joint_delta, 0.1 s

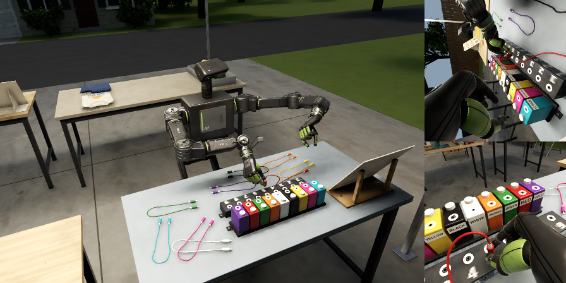R joints 84 11 -91 96 32 -87 145, 570 59 89, 44 47 -77, 72 -69 -1, 2, tips 16 35 124, 16 58 126, 7 45 64, -10 43 57, -22 42 52. L joints 94 66 -75 81 127 -66 -104, 569 317 234, 70 -14 -70, 20 98 0, 13, tips 15 -27 124, 15 -66 125, 6 -44 74, -10 -40 66, -21 -39 60. Torso joints 358. Base. Camera 1495 -566 935, -81 32 -49, 39 92 -4

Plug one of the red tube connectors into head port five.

R486491497450483531497498t501511497i502489496m500500499r500501499l500500499 L500501500501500500500501t500500500i501500500m500500500r500500499l500500500 B500500500
